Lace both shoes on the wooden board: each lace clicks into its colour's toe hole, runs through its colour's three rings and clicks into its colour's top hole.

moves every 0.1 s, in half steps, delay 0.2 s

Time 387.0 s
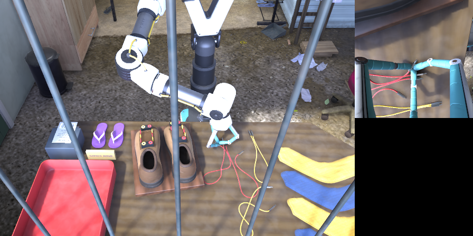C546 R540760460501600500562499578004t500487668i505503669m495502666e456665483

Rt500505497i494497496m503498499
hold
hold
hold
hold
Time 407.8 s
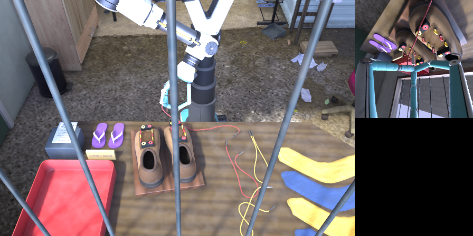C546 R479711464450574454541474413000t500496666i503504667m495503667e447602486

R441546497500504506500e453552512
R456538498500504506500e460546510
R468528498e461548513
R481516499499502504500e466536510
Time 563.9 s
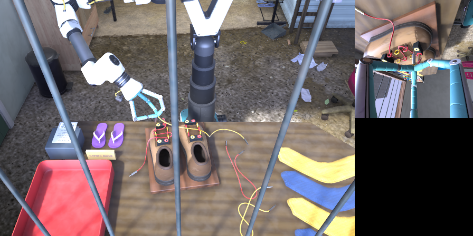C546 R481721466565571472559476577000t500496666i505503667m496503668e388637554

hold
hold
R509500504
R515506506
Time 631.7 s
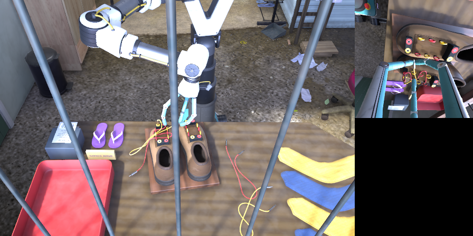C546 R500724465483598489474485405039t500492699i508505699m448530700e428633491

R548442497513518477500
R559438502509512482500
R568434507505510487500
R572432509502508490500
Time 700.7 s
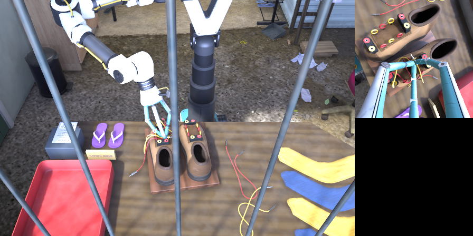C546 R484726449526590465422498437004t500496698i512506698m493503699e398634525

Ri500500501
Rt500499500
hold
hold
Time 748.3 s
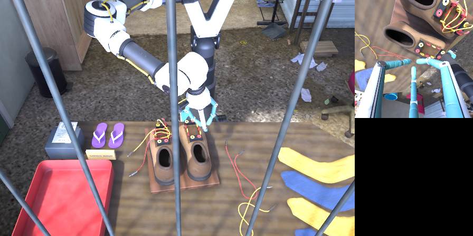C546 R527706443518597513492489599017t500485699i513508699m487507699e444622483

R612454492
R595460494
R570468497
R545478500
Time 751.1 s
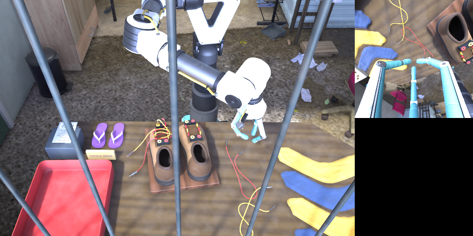C546 R560701422515598510443500582017t500485699i513508699m487507699e473623461

R524526477483412500500
R523526479485412501500
R525526480485412501500
R524526477487412501500
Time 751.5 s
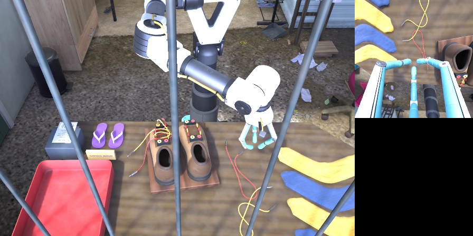C546 R564706418510599507410506544017t500485699i513508699m487507699e481626460

R524526477488412504500
R524526477488412504500
R526526478488412504500
R525526480490412503500
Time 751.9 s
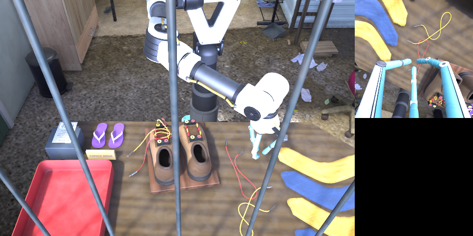C546 R567711413506600505400506494017t500485699i513508699m487507699e489630460

R524526477492412505500
R524526477492414505500
R522522481493422506500
R518518486494436504500
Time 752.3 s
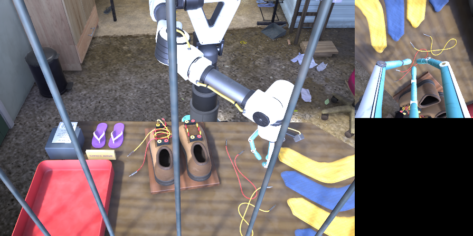C546 R571715409502600502416503446017t500485699i513508699m487507699e497633460

R510510491497458503500
hold
R502500501
hold
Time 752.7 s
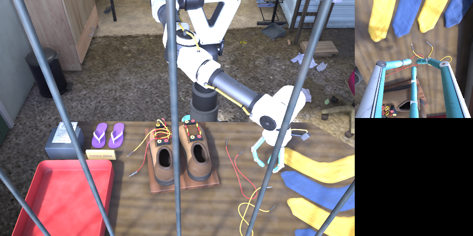C546 R573718406500600500435500424017t500485699i513508699m487507699e502635461

hold
Ri501500501m499501501
Rt500488504i510506504m489506504
Rt500465506i533519507m469518506
Rt500446505i549528504m455526504
Rt500445498i551529498m452528498
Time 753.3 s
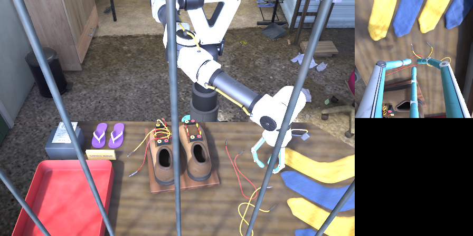C546 R573718406500600500436500424033t500476702i520512702m480511702e502635461

Rt500462494i537521493m463521494
Rt500476494i520512494m476514494
Ri508505497
hold
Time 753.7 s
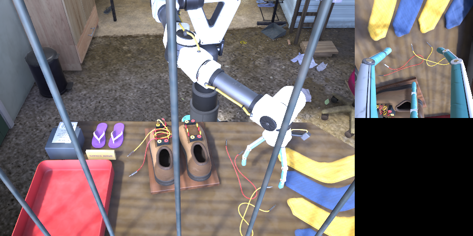C546 R573718406500600500435500424165t500412701i579545701m424544701e502635461

Rt500504499i498499499m503498499
Rt500513503i490494503m513493504
Rt500524506i479488506m521488506
Rt500524505i479488505m521488505
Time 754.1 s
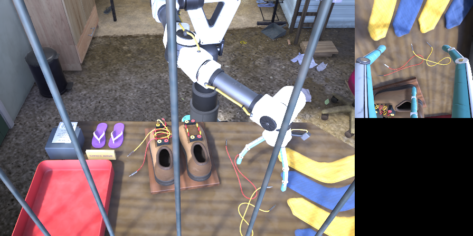C546 R573718406500600500435500424168t500410700i579546700m422545700e502635461

Rt500524503i479488504m521488503
Rt500524502i479488502m521488502
Rt500524500i479488501m521488501
Rt500524499i479488500m521488499
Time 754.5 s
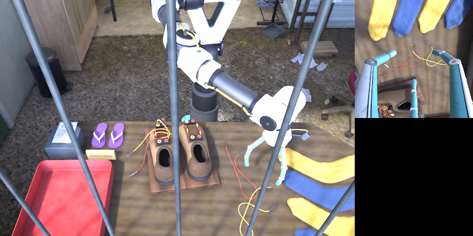C546 R573718406500600500435500424103t500444706i551530706m450529706e502635461

Rt500522497i481489498m519489498
Rt500518496i485491497m515491497
Rt500513496i490494497m511494497
Rt500508496i492495496m508495496
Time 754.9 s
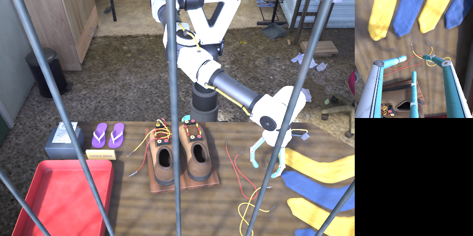C546 R573718406500600500435500424043t500474703i526515705m475514704e502635461

Rt500504498i493496496m506496496
Ri495497497
hold
hold
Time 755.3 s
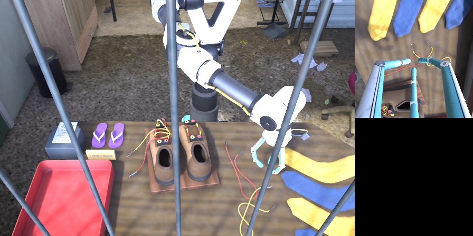C546 R573718406500600500435500424023t500482699i516509700m485508699e502635461

hold
R500498504
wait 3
R501512503t500481488i516509485m483510486e509502504
R501532503t500487470i511506470m488507470e511512504
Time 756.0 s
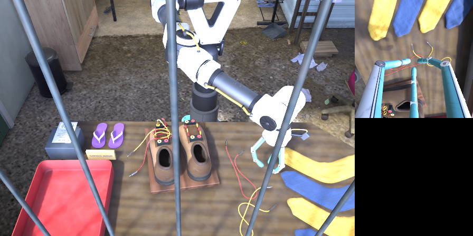C546 R573718407500600500435500424023t500482699i516509700m485508699e502635461

R501566503t500493471i507504472m492505472e515536506
R501598503t500506483i497498484m503498484
R501616503t500510496i493496496m508496496
R502618501t500511499i491495499m509495499
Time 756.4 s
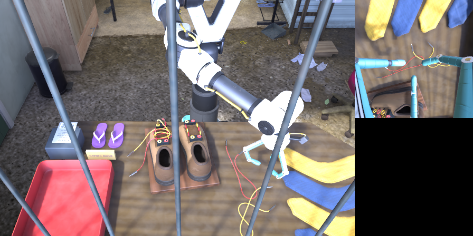C546 R573728407500600500435500424044t500471668i524514669m475514668e504639462

R501596503t500502499i497498499m503498499
R501568503497498501500t500509495i489494494m510494494
R499538502t500504500i497498500m503498500
Rt500506498i493496497m507496497
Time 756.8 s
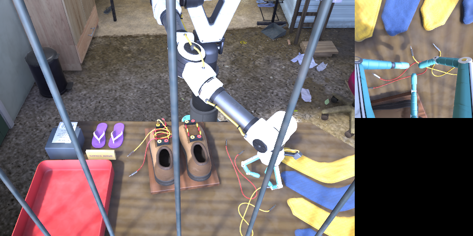C546 R573745406500600500436500424023t500481666i515509666m484509666e508649464

Rt500498503i502502503m498501503
hold
Rt500498502
hold
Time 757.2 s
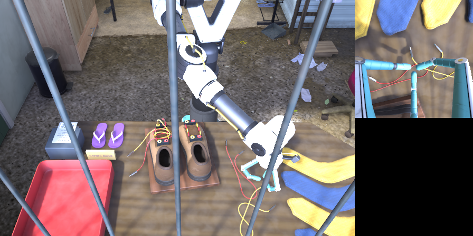C546 R573747406500600500436499423017t500484667i512508667m487507667e508651464

R503502503500502500500
R503512503500504500500
R502530505500506500500
R502550505500510500500
R502558507500510500500
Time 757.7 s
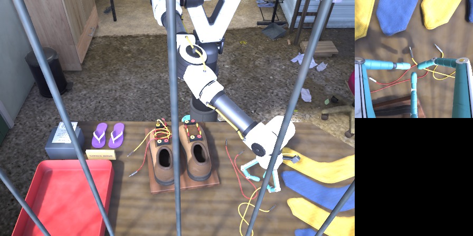C546 R573749406500600500435500424019t500484667i513508667m486508667e509652465

R502550505500508500500
R502538505
R503526503
R501518503
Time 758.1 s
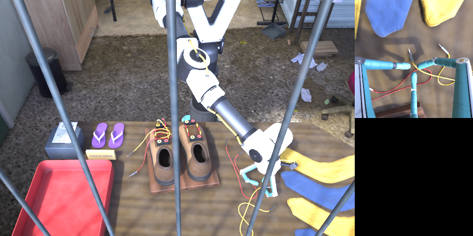C546 R573758407500600500431500427019t500484667i513508667m486508667e513658467

hold
hold
hold
Rt500503500i498498500m502499501
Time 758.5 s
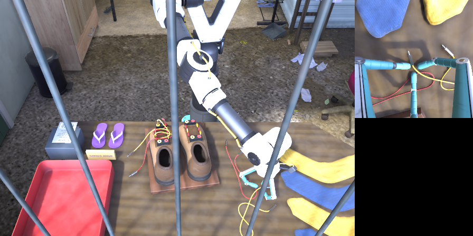C546 R573761407500600500431500428019t500484667i513508667m486508667e514659468

Rt500505500i496497500m504498501
Ri496497500
Rt500505500i496498500m504498501
Rt500505500i496498500m504498501
Rt500505500i496498500
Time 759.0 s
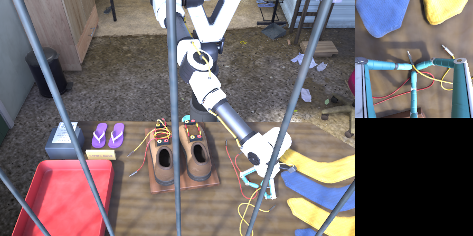C546 R573761407500600500431500428010t500489667i509505667m489506666e514659468

Rt500505500i496497500m504498501
Rt500505500i496497500
Rt500505500i495497500m504498501
Rt500504497i495497496m504498498
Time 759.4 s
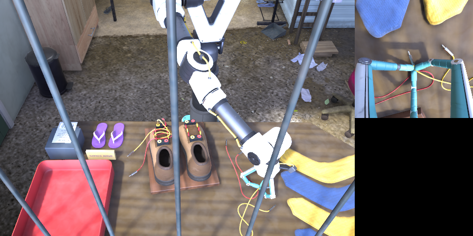C546 R573760407500600500431500428002t500494668i506504668m493504667e514659468

Rt500512492i486491490m513492492
Rt500519485i478486482m521488484
Rt500521484i475485480m524486483
Rm523487484
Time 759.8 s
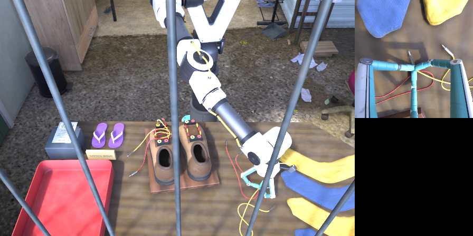C546 R573761407500600500431500428000t500496667i505504668m493504666e514659468

hold
hold
hold
hold
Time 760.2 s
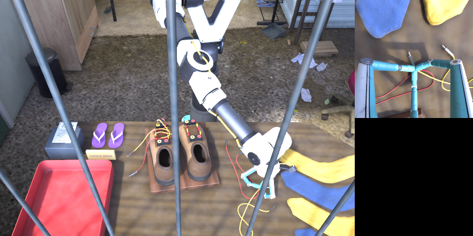C546 R573761407500600500431500428000t500497666i505505668m495504665e514659468

hold
R500490504
R500480504
R501458503
R501440503
R499426502
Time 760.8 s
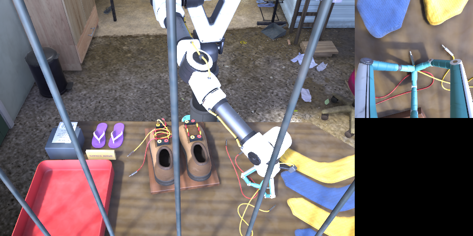C546 R573759407500600500431500428000t500497666i505505668m495504665e513658467

R499424504
R500434504
R500452504
R500472504
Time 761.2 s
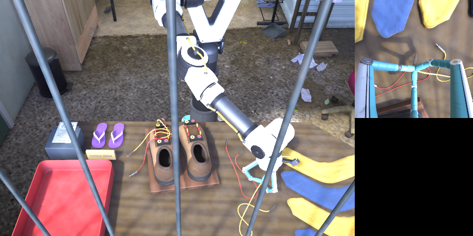C546 R573748407500600500431500428000t500497666i505505668m495504665e508650464

R501486503
hold
hold
hold
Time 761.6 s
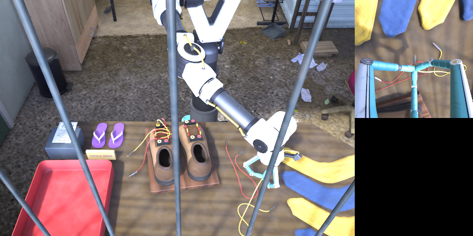C546 R573743407500600500431500428000t500497666i505505668m495504665e507648464

hold
R503486499499514497500
R502470494498528495500
R503446486498550489500
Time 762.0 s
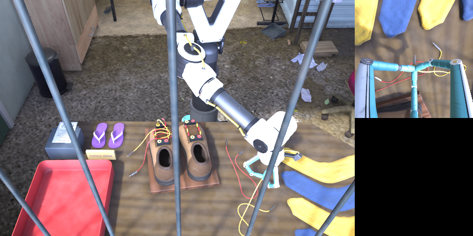C546 R573743407500600500431500428000t500497666i505505668m495504665e507648463

R504426480498568484500
R505412476497580480500
R506408474500586478500
R506408474502586477500t500519487
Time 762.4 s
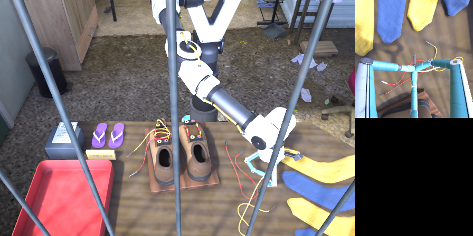C546 R574735404506600498413504451000t500497666i505505668m495504665e501643462

R506408474505588476500
R506408474508588475500
R506406474509586476500
R506406474512586475500
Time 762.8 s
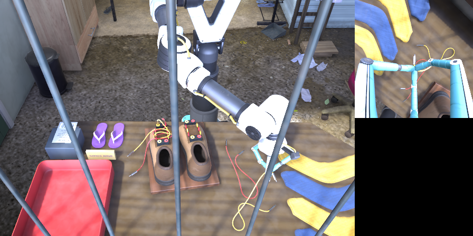C546 R576720399517598493401517499000t500497666i505505668m495504665e493636460

R506408474515586473500
R506408474515584472500
R507410477518584470500
R506406479520582469500
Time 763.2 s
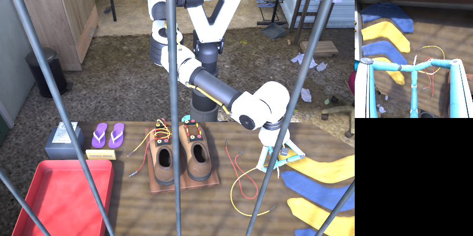C546 R577704394527596489417529548000t500497666i505505668m495504665e488631460

R505408482523582468500e473466503
R504408484526582467500
R503408486526580465500
R502410488530578467500
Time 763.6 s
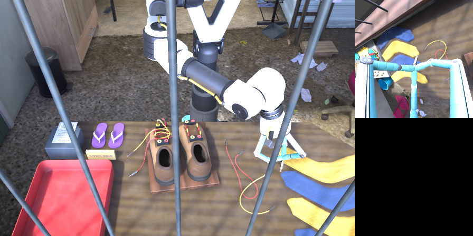C546 R578689389537591485455532583000t500497666i506505668m495504665e484625460

R502408488531578465500
R502408490535576464500
R502408490536576462500
R502408490538574463500
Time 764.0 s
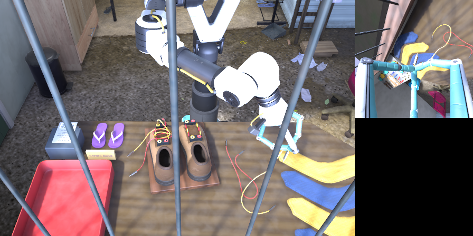C546 R579673387547586481502521598000t500497666i506504668m495504665e479620461

R504408491539572461500
R503408493541570460500
R503410493543568461500
R503408493542562463500
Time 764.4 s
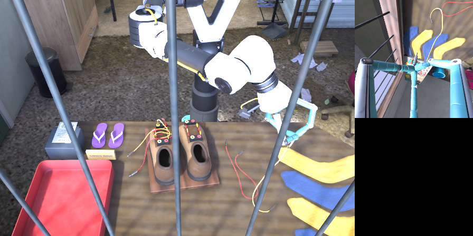C546 R580658384556580477545494589000t500497666i506504668m495504665e475616462

R503404493537554465500
R502402494530540473500
R501398498521528480500
R502400507513516490500
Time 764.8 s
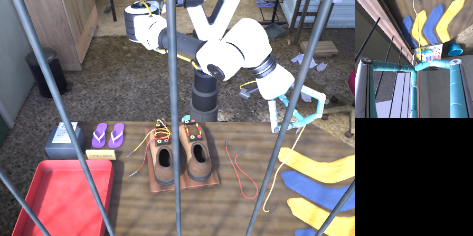C546 R581642382563573474568463564000t500497666i506504668m495504665e474611463

R505406519
R507430554
R506456590
R505480620
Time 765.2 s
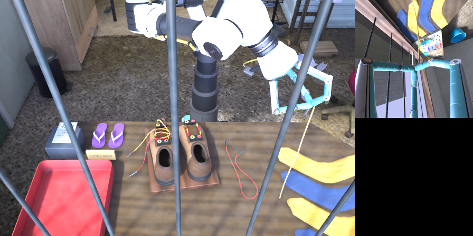C546 R581626383565571473571455554000t500497666i506504668m495504665e475604465

R504490634e416474529
R506498640
R507500642
R509500643
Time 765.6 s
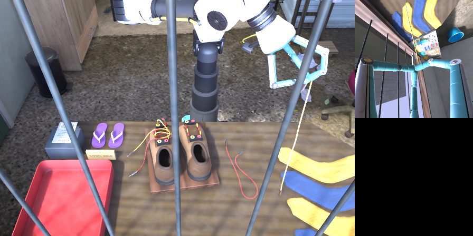C546 R581622402565570472571455554000t500497666i506504668m495504665e462599469

R510498641
R508500640
R508498640
R507500642
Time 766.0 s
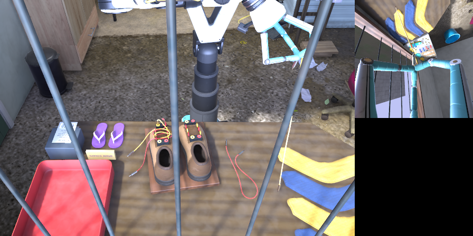C546 R582622425565570472571455554000t500497666i506504668m495504665e453594474

R508498640
R507498636
R507498625e484464530
R507500599
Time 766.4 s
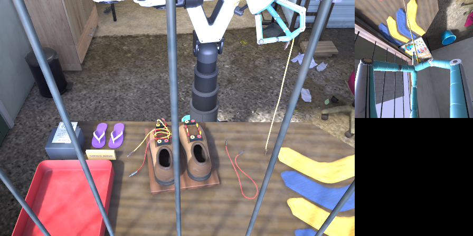C546 R582623448565570472571455554000t500497666i506504668m495504665e449588479

R504500572
R504500540
R504498519
hold
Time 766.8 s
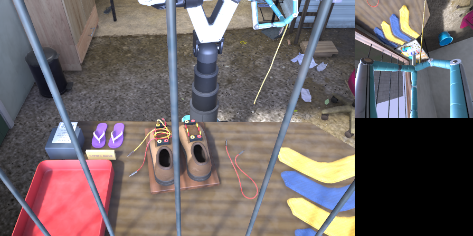C546 R583623464565571472571455554000t500497666i506504668m495504665e448583483

hold
hold
hold
hold
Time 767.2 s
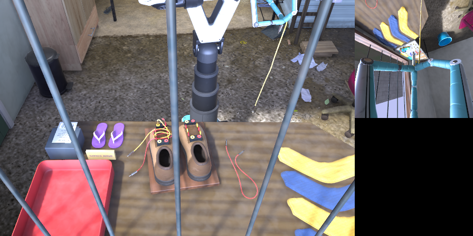C546 R583623465565571473571455554000t500497666i506504668m495504665e448583483

hold
hold
hold
hold
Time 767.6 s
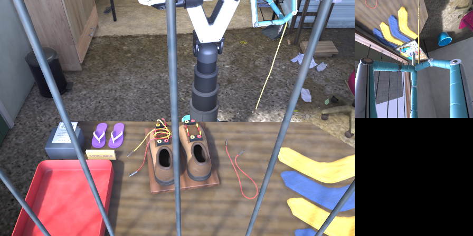C546 R583623465565571473571455554000t500497666i506504668m495504665e448583483

hold
hold
R503512503
R502526505
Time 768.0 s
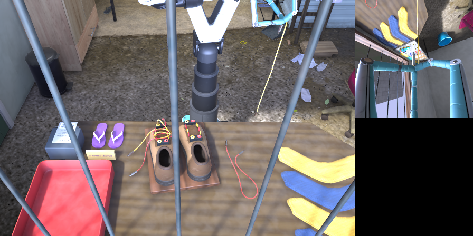C546 R583623465565571473571455554000t500497666i506504668m495504665e448583483

R498548506
R491564507
R477576508
R468578511
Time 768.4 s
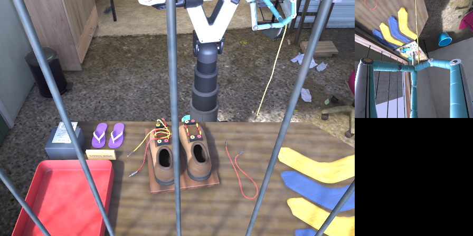C546 R583628465565571473571455554000t500497666i506504668m495504665e447585482

R456580513
R449580515e440542511
R439586515e431548518
R431588516e425554522
